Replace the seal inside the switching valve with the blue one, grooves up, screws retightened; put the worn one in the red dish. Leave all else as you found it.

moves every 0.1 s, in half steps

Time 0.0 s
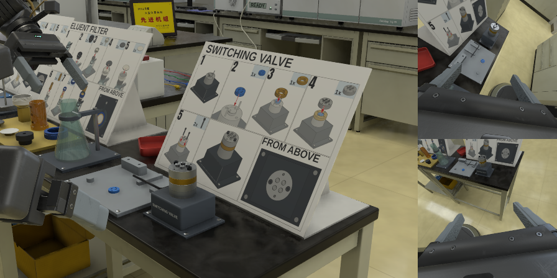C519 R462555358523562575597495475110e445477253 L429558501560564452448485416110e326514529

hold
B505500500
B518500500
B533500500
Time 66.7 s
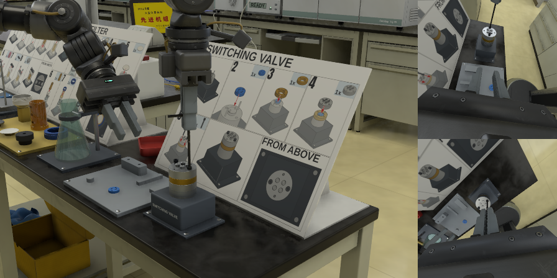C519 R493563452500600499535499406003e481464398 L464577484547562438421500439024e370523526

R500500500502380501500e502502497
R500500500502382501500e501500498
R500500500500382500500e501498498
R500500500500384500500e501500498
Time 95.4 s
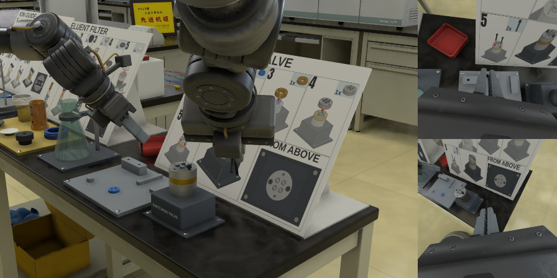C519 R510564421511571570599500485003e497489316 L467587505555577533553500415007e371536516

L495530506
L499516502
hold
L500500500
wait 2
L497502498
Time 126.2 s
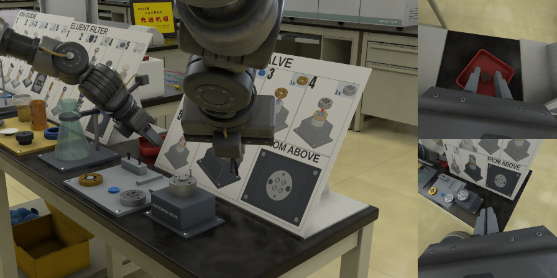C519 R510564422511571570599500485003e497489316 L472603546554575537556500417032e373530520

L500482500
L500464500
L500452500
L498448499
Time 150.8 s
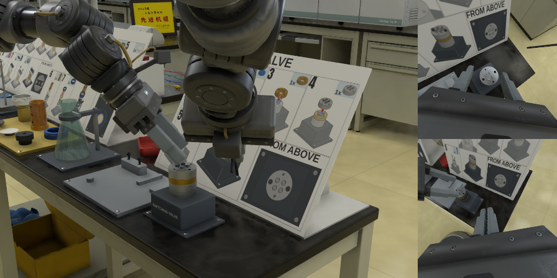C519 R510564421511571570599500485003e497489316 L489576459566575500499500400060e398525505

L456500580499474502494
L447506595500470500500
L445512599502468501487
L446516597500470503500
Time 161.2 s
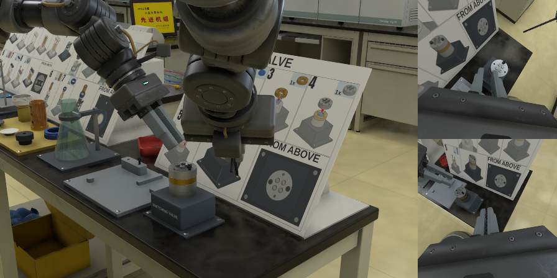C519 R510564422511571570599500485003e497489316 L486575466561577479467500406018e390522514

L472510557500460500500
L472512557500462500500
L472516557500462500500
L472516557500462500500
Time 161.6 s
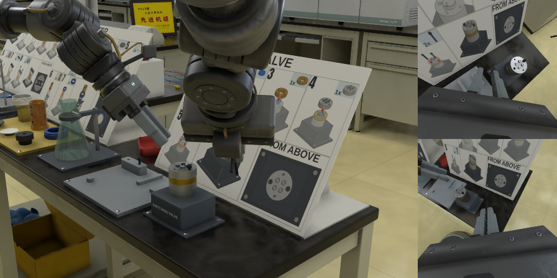C519 R510564422511571570599500485003e497489316 L480578478564577496494500400021e383526517

L472516557500462500500
L471514558500460500503
L469514557500460500500
L469516557502460501500
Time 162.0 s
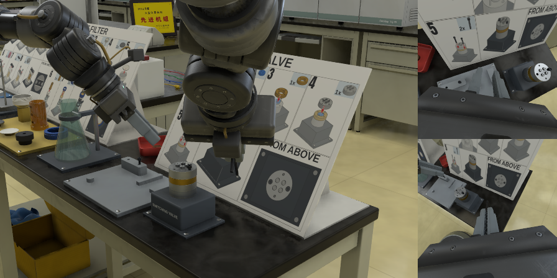C519 R510564422511571570599500485003e497489316 L474581490563577514522499402024e377529519

L470516555502462501500
L470518555500462500500
L471528551500466500500
L474538543500472500503
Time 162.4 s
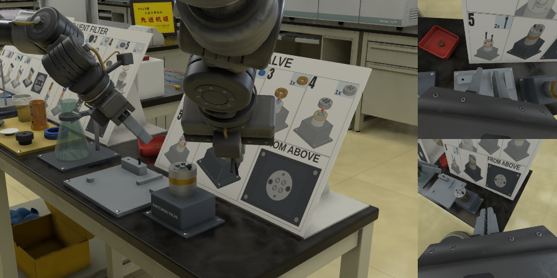C519 R510564421511571570599500485003e497489316 L468585501557577529546500411024e373532519

L483538525500482500500
L494530511
L500516500
hold
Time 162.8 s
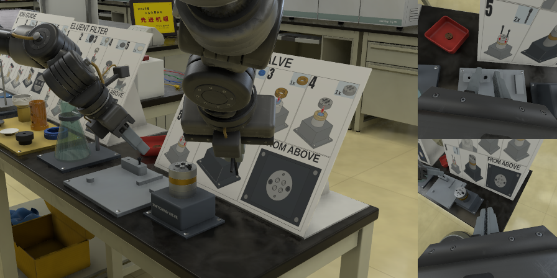C519 R510564422511571570599499485003e497489316 L466591504554577534553500415027e372533519

hold
hold
hold
L500510500500500500493
L500518500502500501488
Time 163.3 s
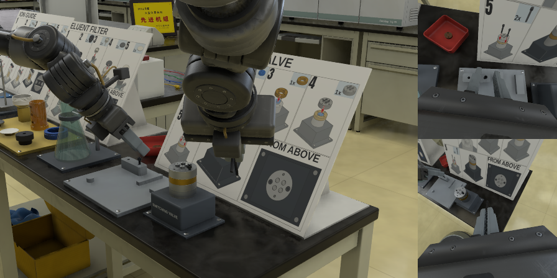C519 R510564422511571570599499485003e497489316 L466592504554577534553500415027e371533519

L500522500
L500518500
L500512500
L500504500
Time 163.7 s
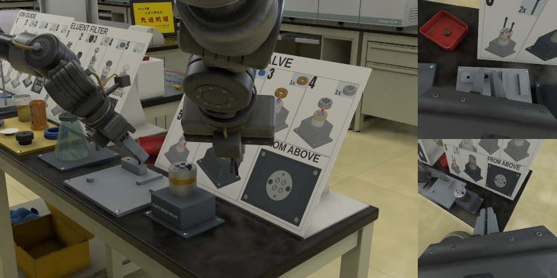C519 R510564422511571570599500485003e497489316 L467595504554577534553500415015e372533518

hold
L498500499498500499485
hold
L500500500500500500500
hold
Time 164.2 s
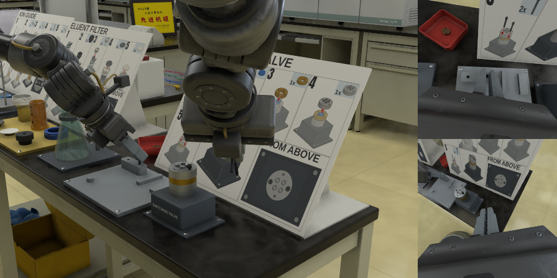C519 R510564422511571570599499485003e497489316 L466596504554577534553500415007e372533518

L500500500
hold
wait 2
L500486500
L500468500
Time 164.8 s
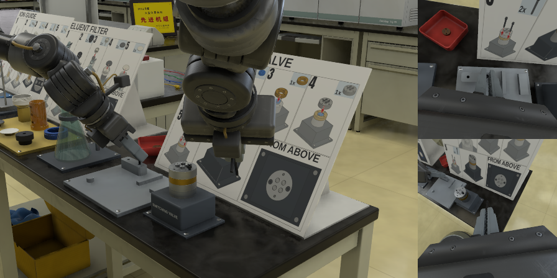C519 R510564422511571570599500485003e497489316 L467595504554577534553500415007e372533518

L500446500
L501432496500502500500
L510430480500516500500
L518442466500530500500
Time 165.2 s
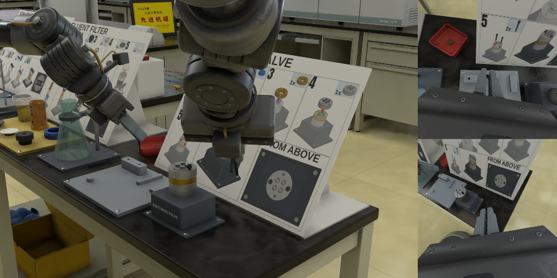C519 R510564422511571570599500485003e497489316 L467582503556577532549500413007e373532518

L524458455500538500500
L525468454500540500500
L524476453500540500500
L524476453500540500500
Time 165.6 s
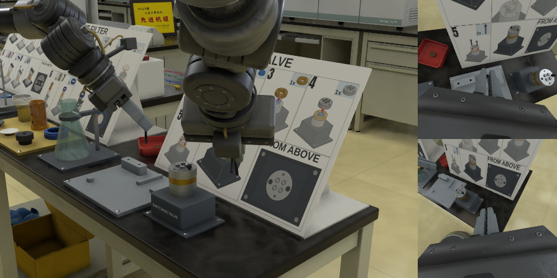C519 R510564422511571570599500485003e497489316 L472575494562577516524500403007e376528520

L522478451500540500500
L522476451500540500500
L520476450500540500500
L520476450498540499500
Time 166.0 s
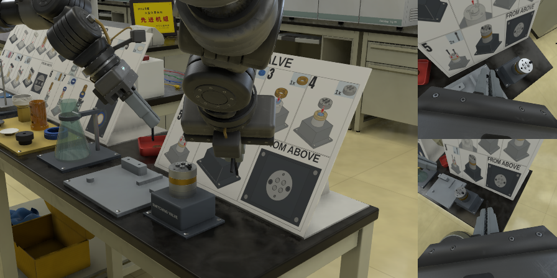C519 R510564422511571570599499485003e497489316 L477570483564577498496501400007e380524521

L520480450497540500500
L522482451499540502500
L522486449500540500500
L523492447500540500500
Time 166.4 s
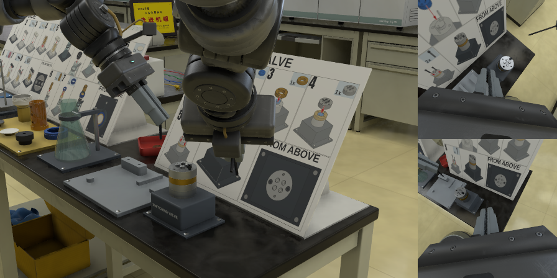C519 R510564422511571570599499485003e497489316 L481567473561577480468500405007e386520519

L524500443500540500500
L527502442500540500500
L524510443500538500500
L522514449500534500500
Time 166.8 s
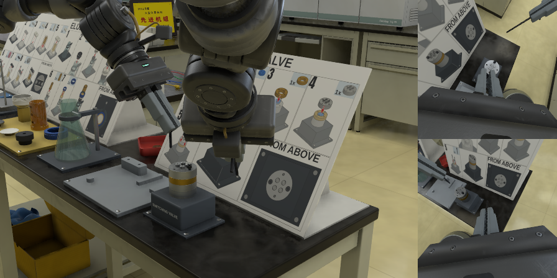C519 R510564422511571570599499485003e497489316 L486568462553577464443500418007e395518514

L513522467500522500500
L505524486500510500500
L500516500
L499506502
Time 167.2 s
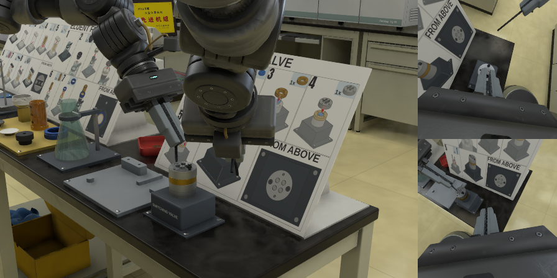C519 R510564421511571570599500485003e497489316 L488572457548577458435500424007e398518510

hold
hold
hold
L500504500
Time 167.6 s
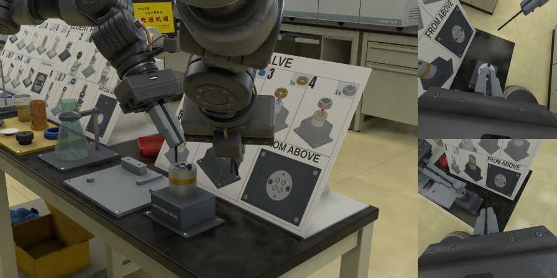C519 R510564421511571570599500485003e497489316 L488572457549577458435500424007e398518510

L500506500
L500506500
L500504500
L498506499
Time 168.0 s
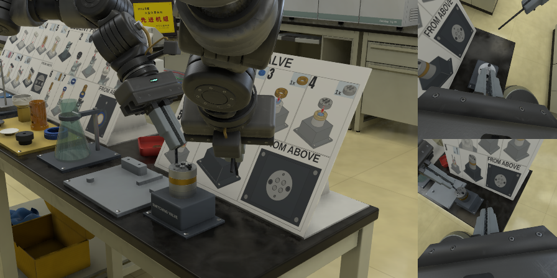C519 R510564422511571570599500485003e497489316 L488573457549577458435500424007e398518510

hold
hold
hold
L500506500
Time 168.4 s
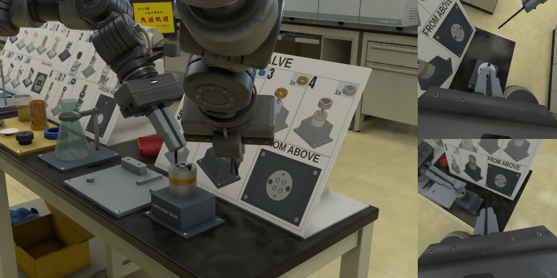C519 R510564422511571570599500485003e497489316 L488574457549577458435500424007e398519510

L500512500
L500516500
L500514503
L499510502
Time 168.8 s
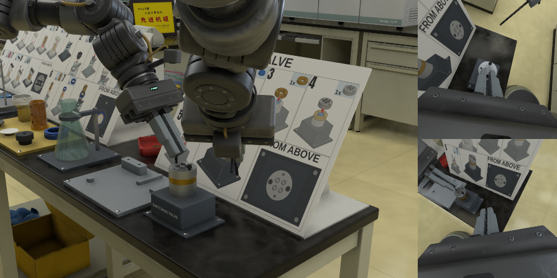C519 R510564421511571570599500485003e497489316 L488577457548577458435500424007e397520509

L500504500e496510495
hold
hold
hold
L500504500
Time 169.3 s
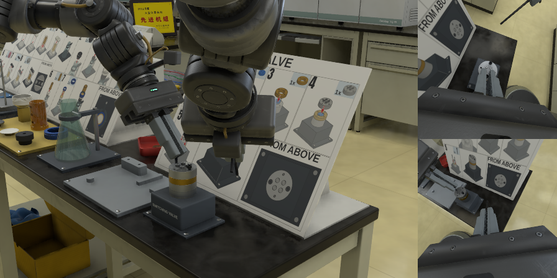C519 R510564421511571570599500485003e497489316 L488577457549577458435500424007e397521509

L500510500
L500512500
L500510500
L498506499
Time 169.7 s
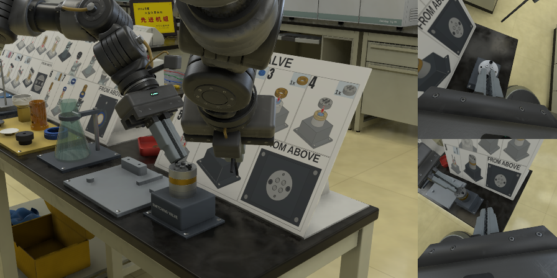C519 R510564422511571570599500485003e497489316 L488579457548577458435500424007e397522508

hold
hold
L500500500500500500511
hold
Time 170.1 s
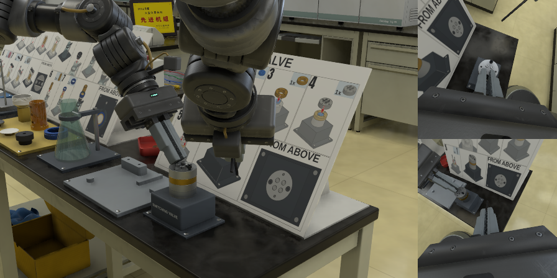C519 R510564422511571570599499485003e497489316 L488579457549577458435500424009e397522508

hold
hold
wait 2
L498484499
L492470497498498499500
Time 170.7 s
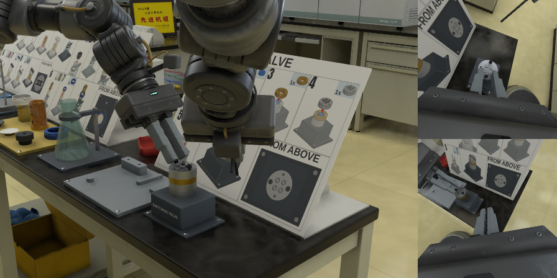C519 R510564422511571570599500485003e497489316 L488578457549577458435500424018e397522508

L465470493498486496500
R499498502 L433484486496476492503
R490496513494492498500 L409496484496468489500
R482494524486484495500 L403504481494466488500
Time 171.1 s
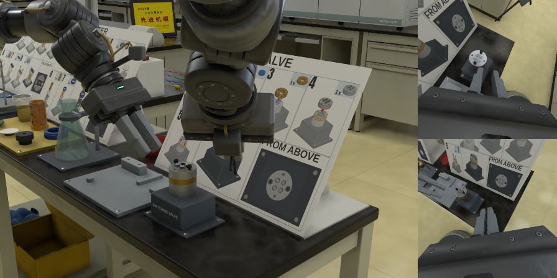C519 R509563423509572569599498488003e497488317 L474574454560573466449502414021e385528514

R477494533480476493500 L402510480493464490500
R475494539478472493500 L403512481493464490503
R474494541476470492500 L415510483494468491500
R474492538476472492500 L427508484494474491500
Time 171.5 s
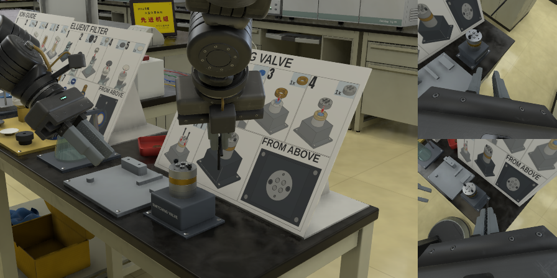C519 R504562431501582558599492509003e500482331 L456576451571567479471500404024e365540515

R475492536476472492500 L447506490498480493500
R474492538476472492500 L466504494498488496500
R477490540477472490500 L484502498500494497500
R478492539477472490500
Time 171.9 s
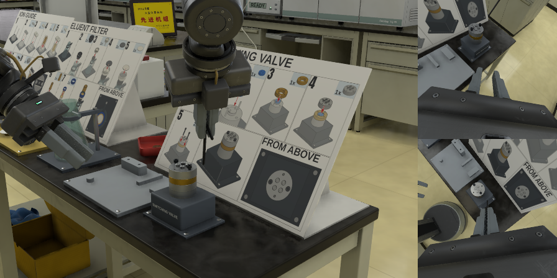C519 R499560438496590544595489530003e501475348 L450577450574565483478500402024e355546512

R476492537476470492500
R474490538476470492500
R476490537477472490500
R476490537477472490500
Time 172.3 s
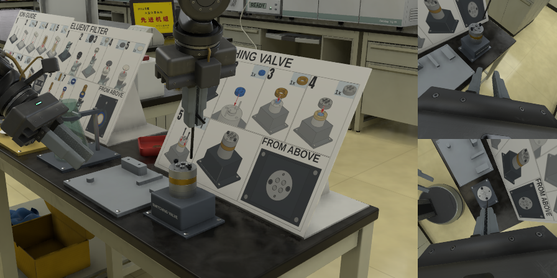C519 R494559446495596527586490550003e497469367 L450577450575565484478500402024e354547512

R478490539476470492500
R479490537476470492500
R478490539477472490500
R478490536477472490500
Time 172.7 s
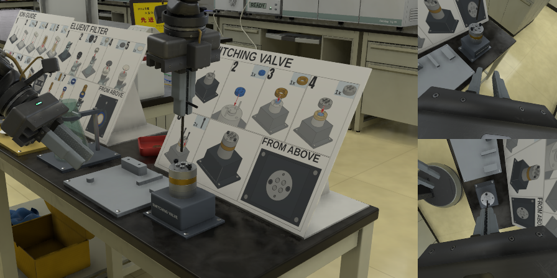C519 R490557454497599510573495568003e488464387 L450577450575565483478500402024e354547512

R479496534479474491500
R484504528483478492500
R491514516491488496500
R498518503
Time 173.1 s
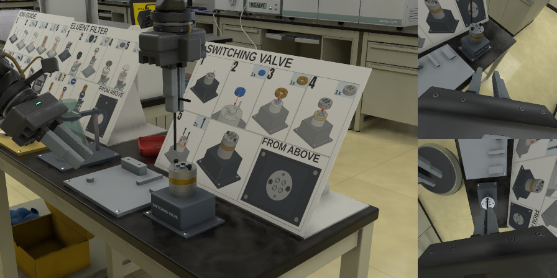C519 R487558459500600500564500577003e478463402 L450577450575564483478500402024e354547512

R501520498500500500500
R501516498
R500510500
hold
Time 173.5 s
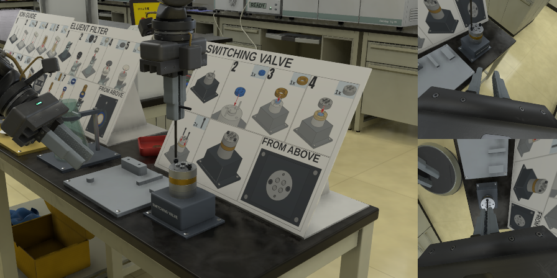C519 R487561459500600500564500577003e477465403 L450577450575565483478500402024e354547512

hold
hold
hold
hold
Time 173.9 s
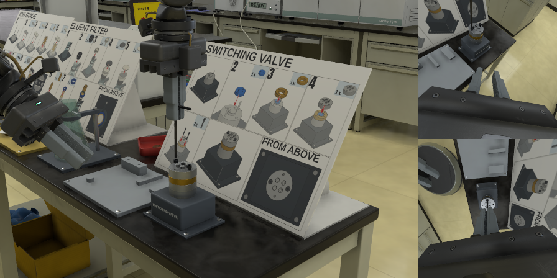C519 R487561459500600500564500577003e477465403 L450577450575565483478500402024e354547512

hold
hold
R501502498
hold
R500504497
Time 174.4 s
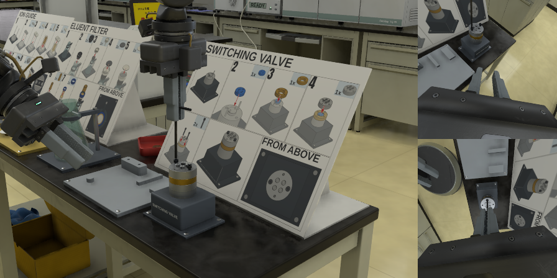C519 R487561458500600500564500577003e477466403 L450577450575565483478500402024e354547512

R498504499
R500506500
R500506500
hold
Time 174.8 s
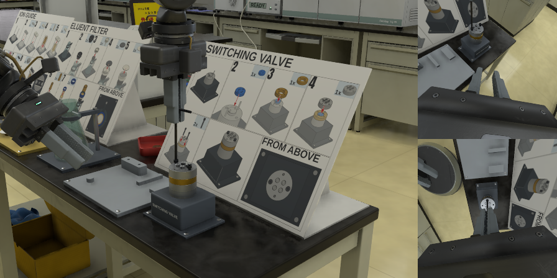C519 R487562458500600500564500577003e477466403 L450577450575565483478500402024e354547512

hold
hold
R500500500500502500500
R500500500500514500500
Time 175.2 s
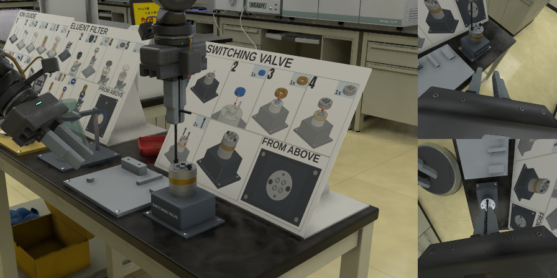C519 R487563458500600500565500576003e478467403 L450577450575565483478500402024e354547512

R499500502500552500500
R500500500500592500500
R500500500500612500500
R500500500502616501500
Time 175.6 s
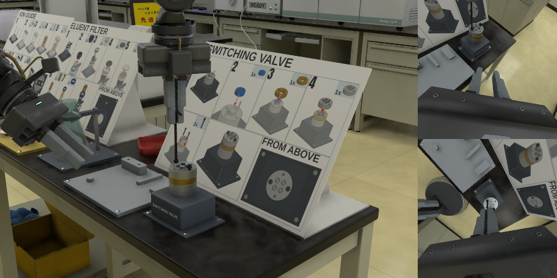C519 R487563458500600500597500522003e478470402 L450577450575565483478500402024e354547512

R500500500502618501500e501512496
R500500500500618500500
R499500502500616500500e500504500
R500500500500618500500e498500499
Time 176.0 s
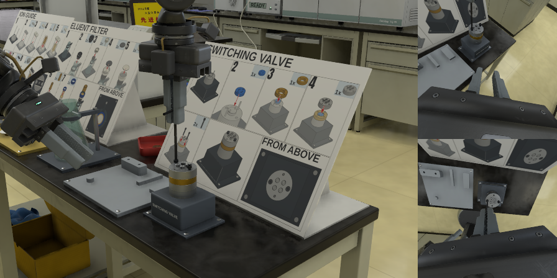C519 R487563458500600500582500443003e479473402 L450577450575565483478500402024e354547512

R500500500500618500500e500498500
R500500500500618500500e501502498
R500500500500618500500e501500498
R500500500500618500500e498500499
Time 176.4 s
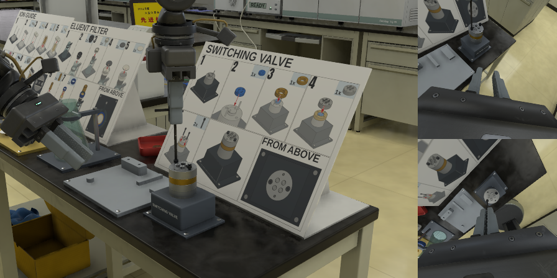C519 R487563458500600500513500401003e479473401 L450577450575565483478500402024e354547512

R500500500498616499500e498498503
R500500500500618500500e498500499
R500500500500618500500e500496500
R500500500500618500500e500498500
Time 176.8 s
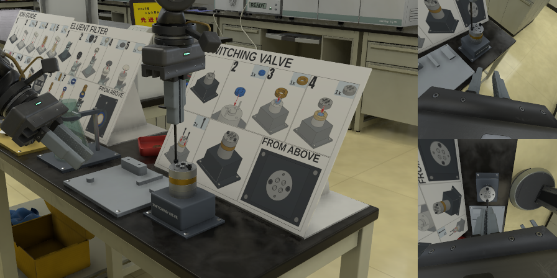C519 R487563459500600500435500424003e479473401 L450577450575565483478500402024e354547512

R500500500500618500500e497498500
R500500500500618500500e497498500
R500500500500616500500
R500500500500618500500e498506499
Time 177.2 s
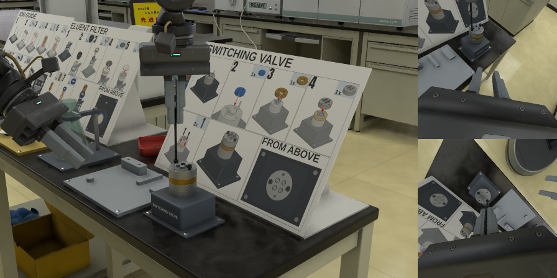C519 R487563459500600500400500496003e479473402 L450577450575565483478500402024e354546512

R500500500500618500500e497502500
R500500500500618500500e499494502
R500500500500618500500
R500498500500610500500e501508498
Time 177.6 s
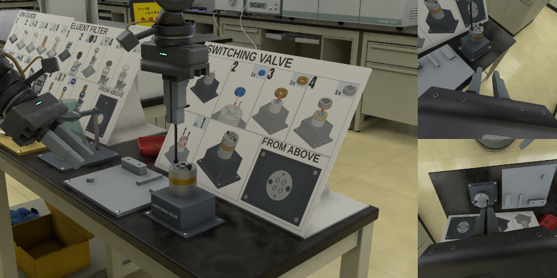C519 R487563459500600500430500572003e479473402 L450577450575565483478500402024e354547512

R500494500
R500488500500504500500
R500488500500446500500
R500492500500406500500
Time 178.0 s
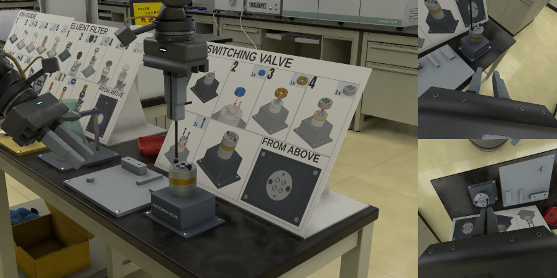C519 R487561459500600500425500567003e479472402 L450577450575565483478500402024e354547512

R498500499500386500500
R500500500500382500500
R500500500500382500500
R500498500500382500500
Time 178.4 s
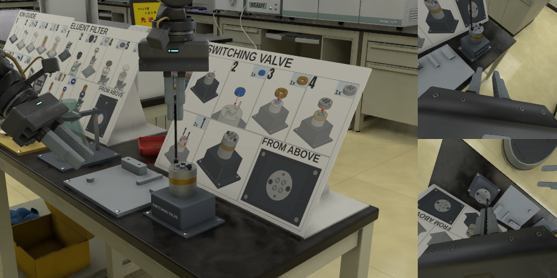C519 R487561459500600500401500489003e478468402 L450577450575565483478500402024e354547512

R500500497500382500500
R500500497500382500500
R500500500500384500500e496486502
R500498500500382500500
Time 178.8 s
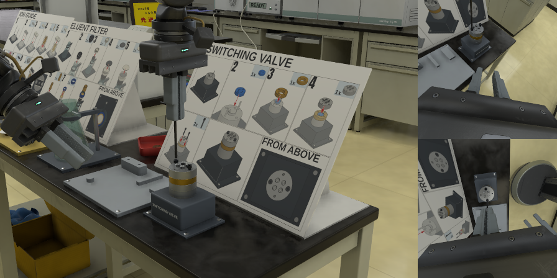C519 R487561459500600500441500419003e476463403 L450577450575565483478500402024e354547512

R500500500500382500500e500500500
R500500500500382500500
R501500498500384500500e504508498
R500498500500382500500
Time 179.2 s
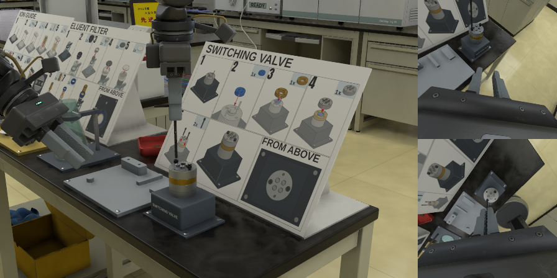C519 R487561459500600500520500402003e476463404 L450577450575565483478500402024e354547512

R501500498502382501500e502498497
R500500500500382500500e500502500
R500500500500382500500e502504497
R500500500500382500500e501502498
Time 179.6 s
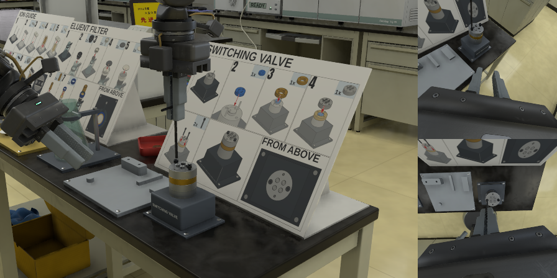C519 R487561458500600500586500450003e476463403 L450577450575565483478500402024e354547512

R498500499500382500500e501500498
R498500499500384500500e500498500
R500500500500382500500e500500500
R500500500500382500500e500500500
